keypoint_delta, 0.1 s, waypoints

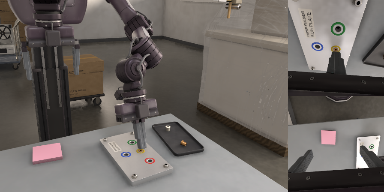R -235 192 667, 0 100 0, 87 0 49, 110. L 5 382 629, 18 94 -30, 87 0 49, 0. Camera 421, 1 35 94, 100 -3 0

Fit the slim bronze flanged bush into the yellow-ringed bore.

R500499501500500499500500499 L516482510529498516487498483
